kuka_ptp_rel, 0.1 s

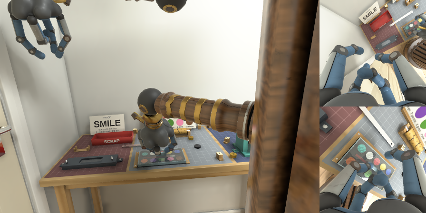R joints 55 -18 -90 92 -43 -74 141, 505 98 44, 48 -16 -86, -25 -97 4, 25, tips 0 -11 178, 60 0 179, 1 34 180, 26 0 113. L joints -34 74 86 136 -58 -107 -3, 540 434 448, 39 0 -92, 0 -100 0, 30, tips 0 22 179, 50 0 179, 0 -27 179, 26 0 114. Torso joints 537. Camera -128 247 402, 94 -25 -25, -27 -96 -6

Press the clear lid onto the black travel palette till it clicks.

R: PTP_REL {A1 0.03, A2 0.00, A3 0.00, A4 0.07, A5 0.03, A6 -0.04, A7 -0.08}
R: GRIP(9.5)
L: GRIP(29.1)
